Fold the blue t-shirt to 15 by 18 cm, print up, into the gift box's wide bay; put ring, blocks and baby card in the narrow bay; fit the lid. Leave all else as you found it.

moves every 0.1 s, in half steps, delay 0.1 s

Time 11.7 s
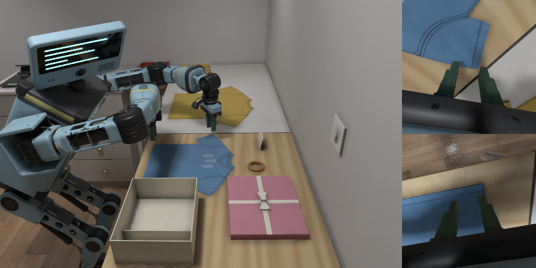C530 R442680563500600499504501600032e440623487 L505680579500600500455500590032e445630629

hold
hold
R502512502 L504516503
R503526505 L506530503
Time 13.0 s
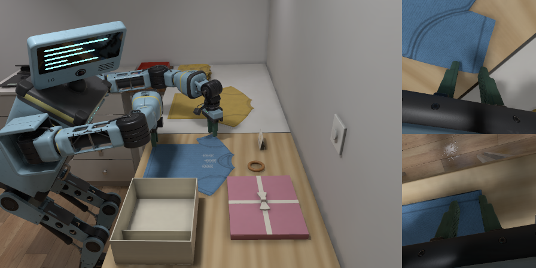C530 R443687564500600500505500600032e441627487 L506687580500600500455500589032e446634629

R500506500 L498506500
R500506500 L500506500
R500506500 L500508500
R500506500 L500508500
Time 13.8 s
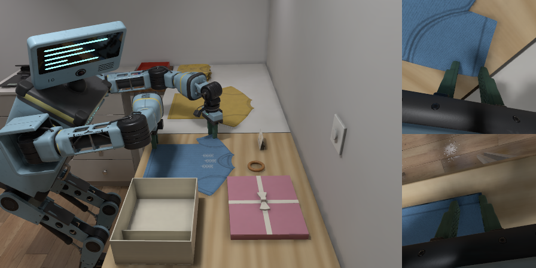C530 R443690564500600500505500600032e441629488 L506690580500600500455500589032e446636629

R500506498 L500506500
R500508500 L500508500
R500508500 L500508500
R500508500 L500508500
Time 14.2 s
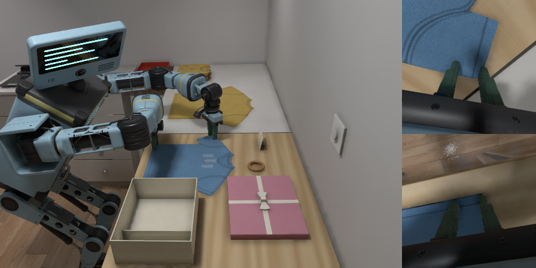C530 R443691564500600500505500600032e441630487 L506691580500600500455500589032e446636629

R500500500 L500500500
hold
hold
hold
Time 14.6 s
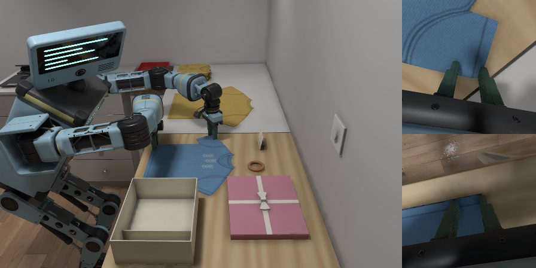C530 R443691564500600500505500600032e441630488 L506691580500600500455500589032e446636629

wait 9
R502502500 L500502500
R502504500 L500504500
R500506500 L500506500
L500506500
L500508500
hold
R500506500
hold
hold
R500506500500498502497 L500508500500502502497
hold
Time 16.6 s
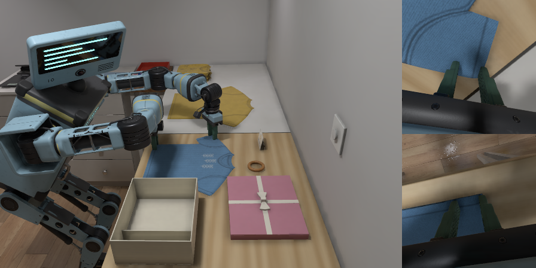C530 R443692564500600500504500600030e441630488 L506691580500600500455500589031e446636629

R500506502500500500497 L500508500500500500500
L500508500500500500497
R502506500500500500497
R502506500 L500508500500500500497
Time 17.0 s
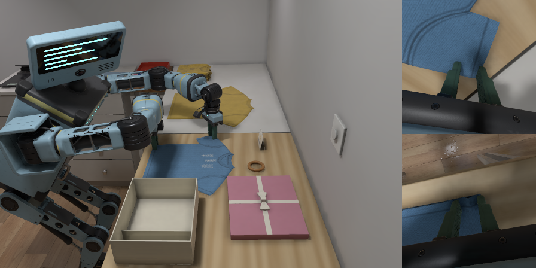C530 R443692564500600500504500600024e441630488 L506691580500600500456500590027e446636629

R502506500500500500497
L500508500500500500497
R500506500500500500497
L502508500500500500497
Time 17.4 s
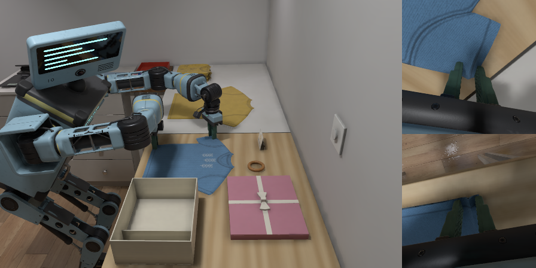C530 R443692564500600499504501600019e441630488 L506691580500600500455500590021e446636629

R502506502500500500497
L500508502500500502497
R502506500502500500497
L500508500500500500497
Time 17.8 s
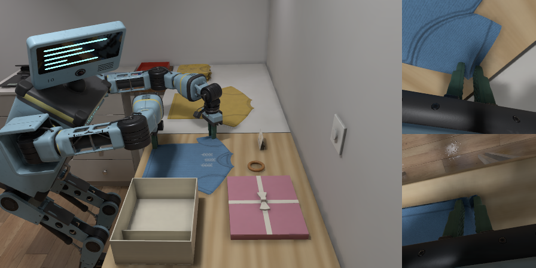C530 R443692564500600500504500600014e441630488 L506691580500600500455500590016e446636629

R500506500500500500497
L502508500500500500497
R500506500500500500497
L500508500500500500497
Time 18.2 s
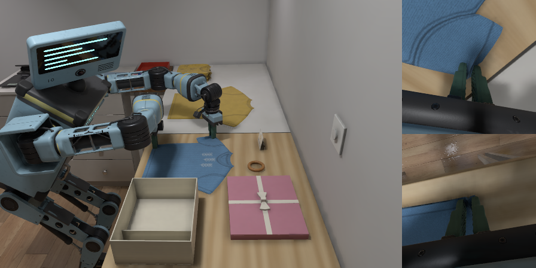C530 R442692564500600500504500600007e441630488 L506691580500600500455500589010e446636629

R502506500500500500497
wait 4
R502508500500500500508
hold
R500506500
hold
hold
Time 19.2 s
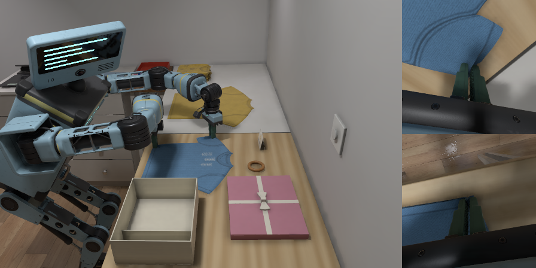C530 R442692564500600499504501600005e441630488 L506691580500600500455500589006e446636629

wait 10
R502506500500500500504 L500510500500500502497
hold
hold
hold
hold
L500510500502500500504
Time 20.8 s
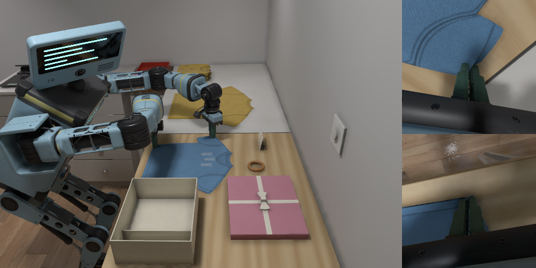C530 R443692564500600499504501600004e441630488 L506691580500600500455500589004e446637629

hold
R502502500502502500500 L500502500500502498500
R502492500 L500490500499502496500
R502478502504500501500 L502472500499504494500
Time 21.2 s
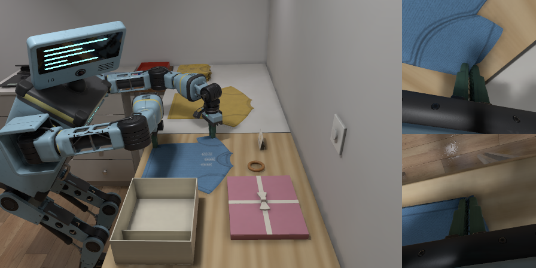C530 R443691564500600500505500600004e441630488 L506691580501600500456501590004e446636630

R499464504504500501500 L502452500499506492500
R500460502506500499500 L500442498500506488500
R501460504506500499500 L502442500502508488500
R501460506506500501500 L504444501502508488500
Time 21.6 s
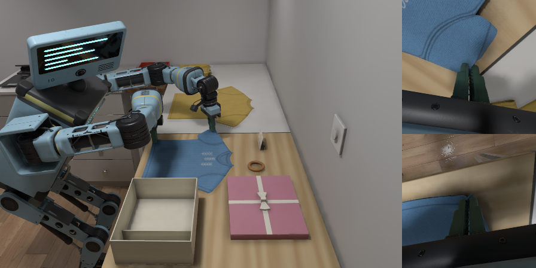C530 R443683565500600504504496600004e441627486 L506679580509600500461504592004e445630633

R503460509506500501500 L504444503500508488500
R502462511506500499500 L501442504500508488500
R502460513506500499500 L501442504502508488500
R501462514e495476505 L501444504502508488500
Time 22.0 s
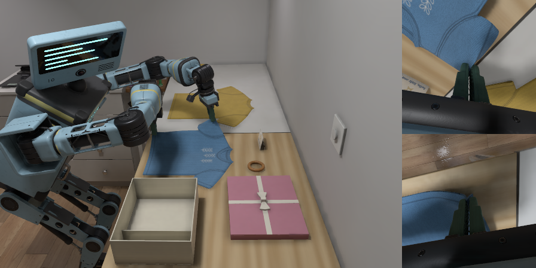C530 R443674567500600509504491600004e440623486 L507667581519598500467506594004e443624636

R501462516506500501500 L503444507502510488500
R500462520506500499500 L503442509500510486500
R502462523506500499500 L501442508500510486500
R502464525506500499500 L500444510502510486500
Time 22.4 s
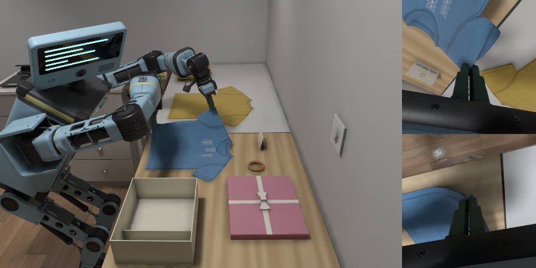C530 R443666571500599513504487599004e439619488 L507654583528596499474508596004e441619639

R502464525506500499500 L502444511502510486500
R500468522506500499500 L501450508502508488500
R501478516 L501462506501506492500e490480508
R502486511504500501500 L501478504501504496500e493484505
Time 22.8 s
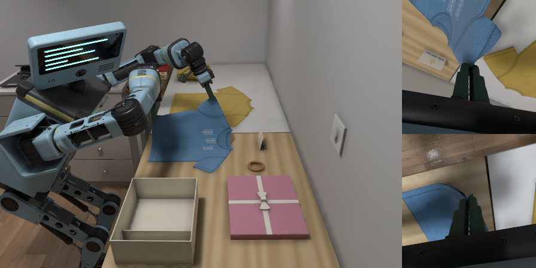C530 R443659576501599517504483599004e439617491 L507644585536593499481508598004e438614641

L502492502500502498500
L500500500
hold
hold
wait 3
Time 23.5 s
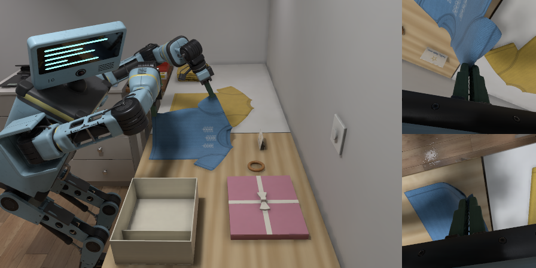C530 R444658577500598518504482598004e438617491 L507643585537593499482508598004e438613642

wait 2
R500498502 L500498500
R501490508502500500500 L501486504500502498500
R499478516506500501500 L501472508501504496500
R500464524510500502500 L500456514501508492500
R501452529512500500500 L501446514504510491500
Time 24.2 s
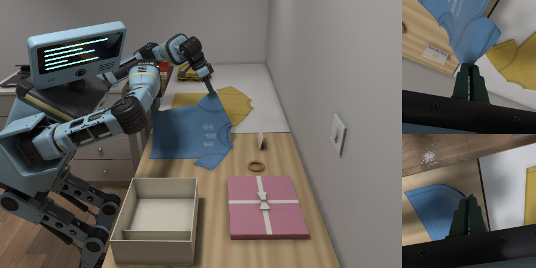C530 R444654580499598522505478598004e438616493 L507637586540592498485508599004e437611643

R501448529512500500500 L501442514504508491500
R499448526514498502500 L501442514503508492500
R499450526514498502500 L502440513503508492500
R502448525512500502500e492480511 L502440511503508492500
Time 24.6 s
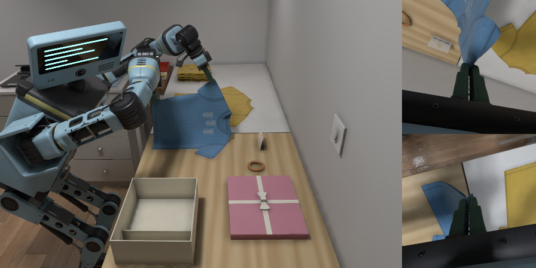C530 R444642586498595531504469595004e437613496 L508624589546589498492506599004e434606643

R502446521512500502500e492476513 L501440506504508491500
R501446518512498502500 L501440504504506491500
R501446516512498502500 L502442502503506492500
R501444514512500502500 L502440500503506492500
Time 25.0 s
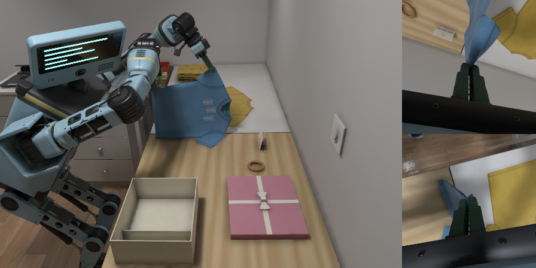C530 R444631590496592539504462592004e435609498 L508612591551586498497504600004e433600641

R504442513512500502500 L502440500503506492500
R502442513512498502500 L500440500503506492500
R502442513510498502500 L500440500503506492500
R502444511510500502500 L502442500503504492500
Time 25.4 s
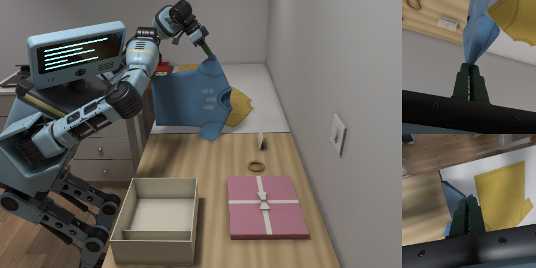C530 R445618593494589546504454589004e433605501 L508598591555583497502502600004e431595637

R501454506508500499500 L502454500503504494500
R501468504506500499500e491484503 L502468500
R500484502e494488499 L500484500
R500496500
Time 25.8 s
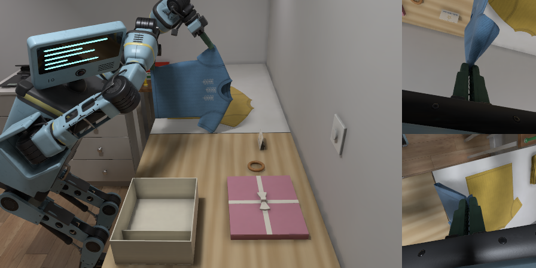C530 R445610594494587550504450587004e431602502 L508591591557582498504500600004e429591633

L500500500
hold
R500500500
L500500500
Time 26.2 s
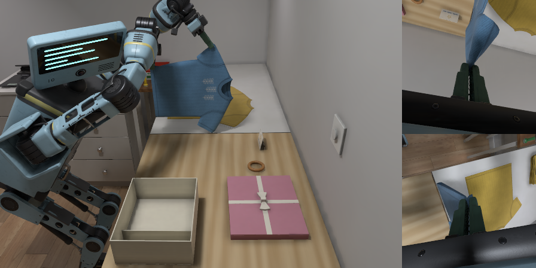C530 R445610593494586550504450587004e431602502 L508591591557582498504500600004e429591633

hold
hold
hold
hold
